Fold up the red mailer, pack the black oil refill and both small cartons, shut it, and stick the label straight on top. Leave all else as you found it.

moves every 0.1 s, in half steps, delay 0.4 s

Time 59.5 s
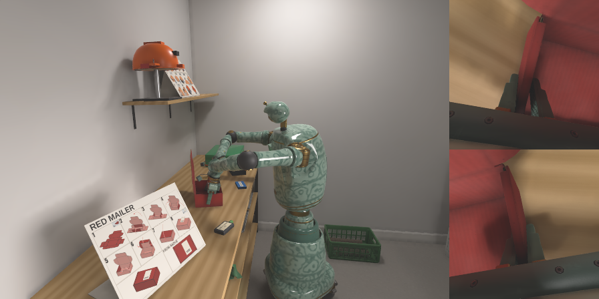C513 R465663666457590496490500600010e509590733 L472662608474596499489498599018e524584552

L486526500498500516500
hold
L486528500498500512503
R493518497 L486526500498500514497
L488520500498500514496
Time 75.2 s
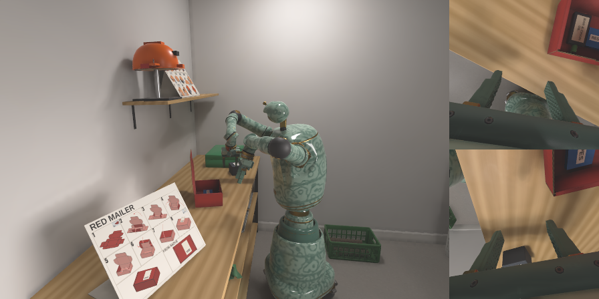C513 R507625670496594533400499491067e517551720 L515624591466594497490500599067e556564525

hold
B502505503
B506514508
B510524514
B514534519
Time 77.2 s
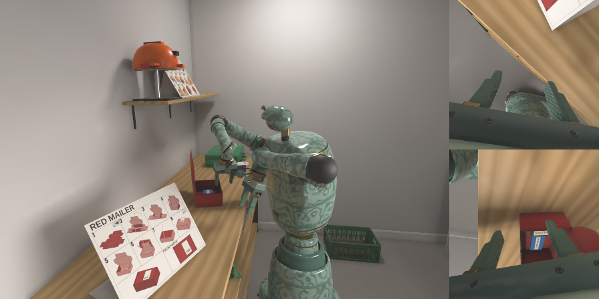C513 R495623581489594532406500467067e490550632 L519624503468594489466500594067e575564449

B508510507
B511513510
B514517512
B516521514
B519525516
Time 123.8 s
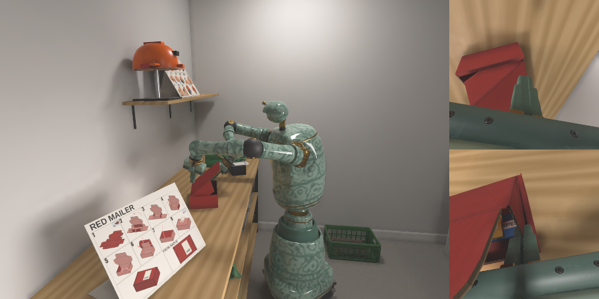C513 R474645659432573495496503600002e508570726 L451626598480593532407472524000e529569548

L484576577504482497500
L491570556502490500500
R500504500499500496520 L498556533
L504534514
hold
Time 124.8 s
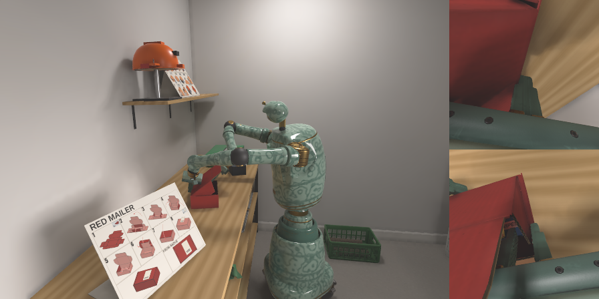C513 R474645659433574495496504600022e508571726 L444652627477592532403478493000e516584571

R536470586483498462494
R518466592469494462500
R518448574457490463490
R524420531443488467500
R529400490436486474495
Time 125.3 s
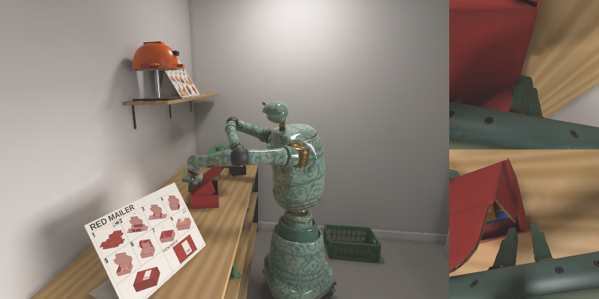C513 R485638667450586493497507600022e512565735 L444652627477592532403478493000e516585571

R528400454437490484500e542522541
R524416426449496493500
R516450405468504502500
R510480390483508512500
R507494382492508519500
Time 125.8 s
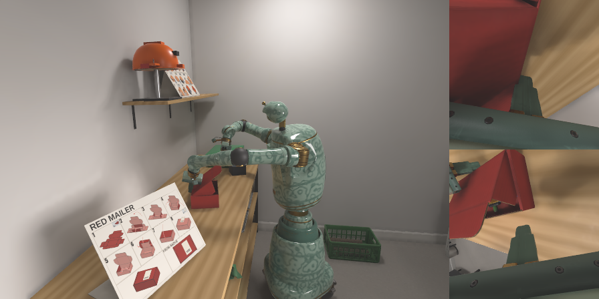C513 R491620677477583450495551586000e533575769 L444652627477592532403478493000e516585571

R506496382495504523500e432468410
R505498386499486534500e439476405
R502498395504468546500e450484412
R501500415506466544500e464490428
R500500441504472534500
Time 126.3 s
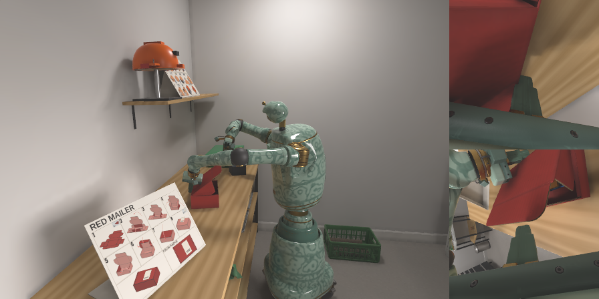C513 R494611650469569435493566574000e525572760 L444652627477592532403478493000e516585571

R502500469503484520500
hold
hold
hold
R492514499496500503500
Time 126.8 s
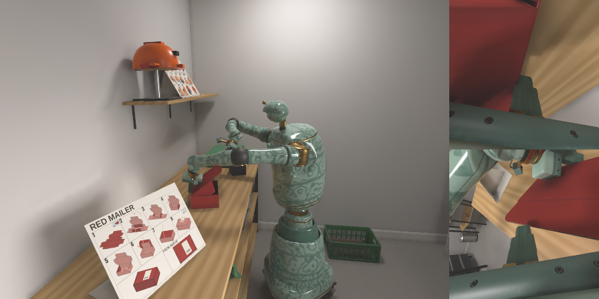C513 R494611629464561429456556571000e514568740 L444652627477592532403478493000e516584571

R485528496494500503500 L502502498501502504500
R488532498496502503500
R496528499
R496532501 L502504500
R496538501
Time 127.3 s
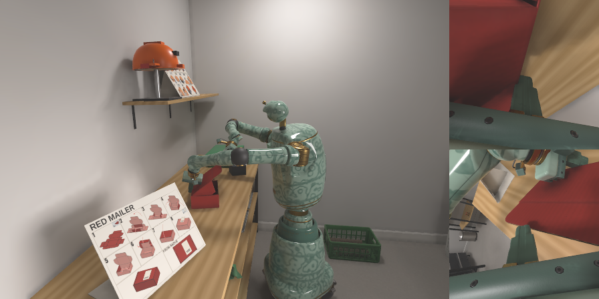C513 R493613628463559428455556569000e513569739 L444652627477592532403478493000e516584571

R496544501e492524497
R496546501e491526495
R492546501e493530493
R486544500e494530497
R482542498e495530493
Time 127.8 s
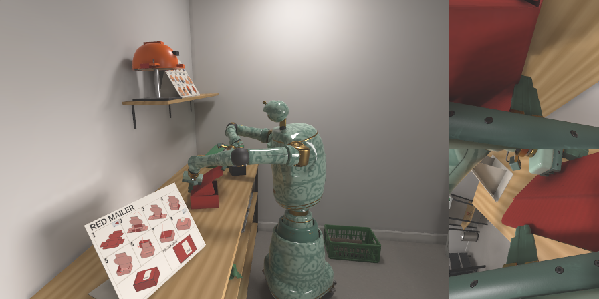C513 R495620628463557427454557568000e511576740 L444652627475591533403476493000e517585571

R476542499e495530495
R474536499e497526496
R472534500e497524496
R474530499e497520496 L504504499499500506500
R476528499e497518496 L504504499499500508500
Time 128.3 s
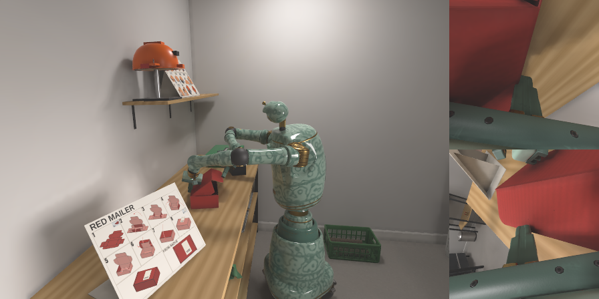C513 R494631628463558427455557569000e509584739 L444652627476591533403477493000e516585571

R472524500e497514496 L504504499499502510500
R468518500e497508496 L504504501499502508500
R476510501e499504496
Re500500498
hold
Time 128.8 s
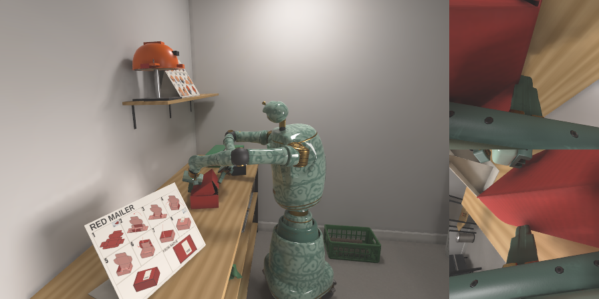C513 R488639628462558428454557569000e509590738 L444652627473591532404473493000e517584569

hold
hold
R496504499 L500504498499500510500
R494510497500500500500 L497504496500500516500
R492510497 L497504496498500516500e508490483
R490506497 L497504496498500516500
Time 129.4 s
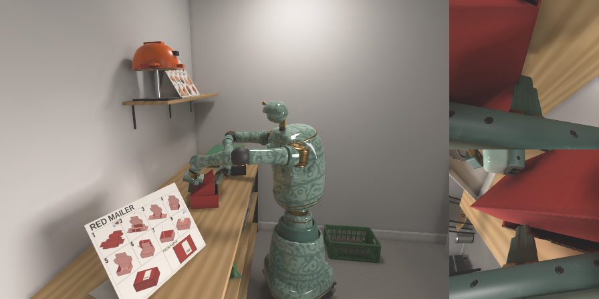C513 R484641627462558428454556569000e509591737 L444651627471590532405471494000e517583568

R494502499 L498504498500500518500
R498502498 L496506499500502518500
R504500499 L496510499500502514500
R508498499 L494512499502502512500
L496512499
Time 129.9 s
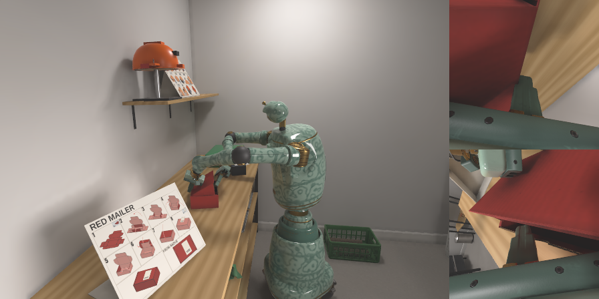C513 R483643627463558428455557569000e509592737 L443651627462587530408462493000e518581566

R500496500
L498508498501500506500
hold
hold
R529466502e501478506 L500510498
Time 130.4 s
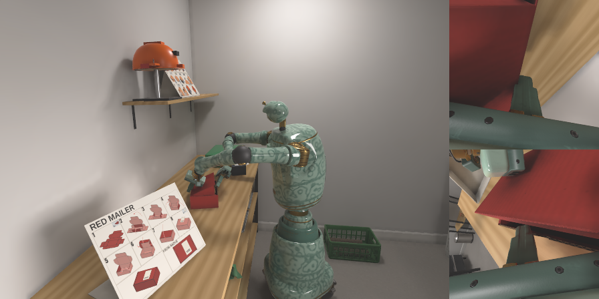C513 R485644627463558428455556569000e509593737 L442651627455584531411455494000e518581565

R553438505504502499500e501452506
R534432514521514489500e499404478
R495444523539528475500e500374452
R469458528552538467500
R457476528558538462500
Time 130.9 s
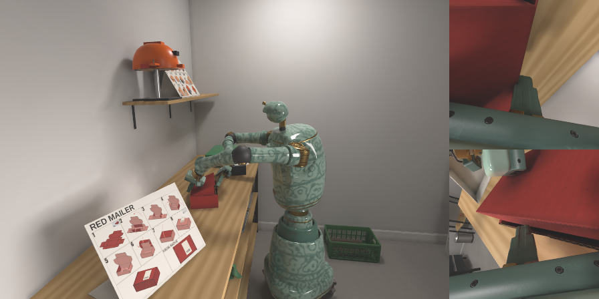C513 R487642627463558428455557569000e509592737 L442651627454584530411454494000e518581565

R443502512557524458500
R439526494552510455500 L499504496500502502500
R460538489534502465500 L499478480499504492500
R491540493516500482500 L500446458500508482500
R506540501507500493500 L504430439497518480500
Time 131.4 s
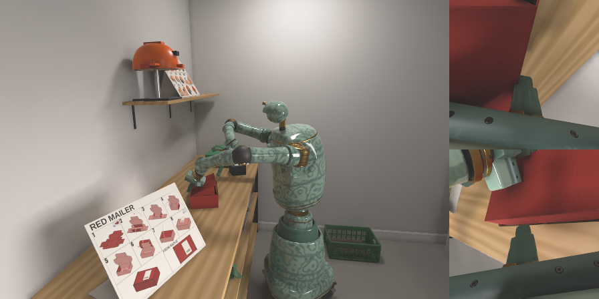C513 R485629633464585461484536592000e509566725 L442651627454583530412454494000e518581565

R510544501505498495500 L508438424494526483500
R508548501505498493500 L511450414490532487500
R506546501505500493500 L516454411487538492510
R504536501503500496500 L535458415482548498508
R504526499502500498500 L552464422478558505512
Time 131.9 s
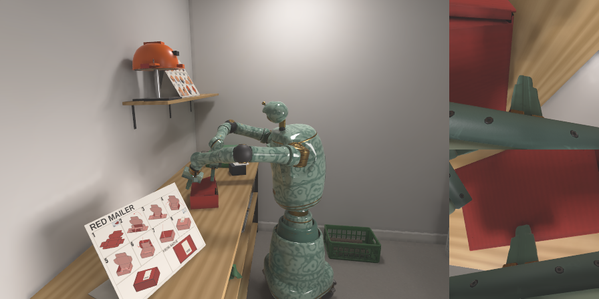C513 R478638632486598487494512599000e507567706 L442643619464588532407463499000e520578562

R504514499 L567472429475564511500
L572476438476564515507
L573480440474564518500
L571480444474564516500
L560484454480554513500e549476457
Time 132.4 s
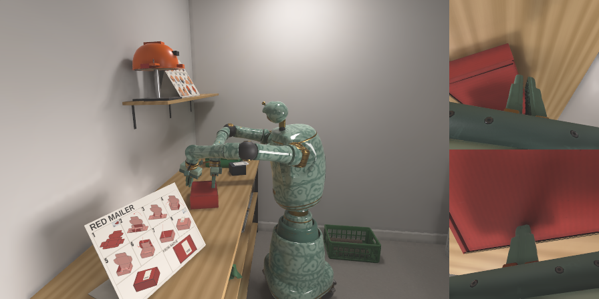C513 R479648632491599490493509599000e506573704 L449631598481593530413470538011e526572552

L546488464485540510500
L527494478491524505500
L511496492496510501503
hold
hold
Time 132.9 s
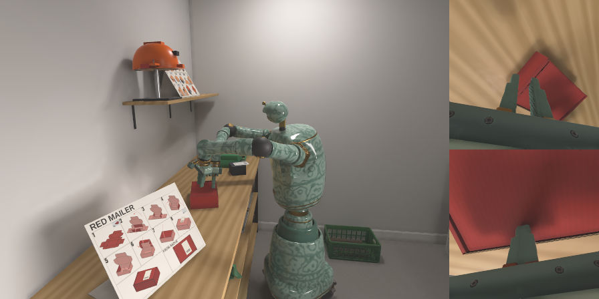C513 R479648632491599490493509599000e506573704 L466626583481596521451472582018e539565537

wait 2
R504496501
R505480505500500498510
R514454528498500500507
R526432559498500502503
R538438590499500504500
